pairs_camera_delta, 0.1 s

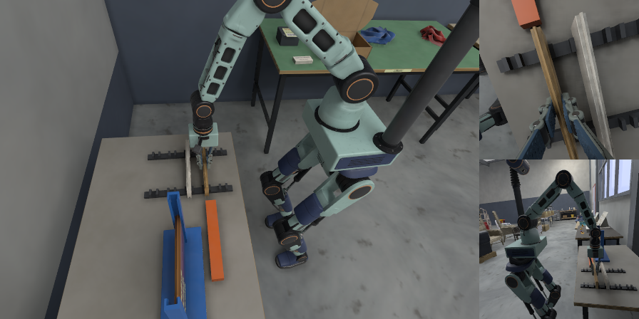R -133 16 1011, -7 65 76, -99 6 -15, 13. Base. Camera 838, 7 -65 -76

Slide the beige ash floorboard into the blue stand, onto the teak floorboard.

position x=+1 y=-5 z=-6 rotation rx=+0.1 ry=+0.0 rz=+0.0 grip=-13
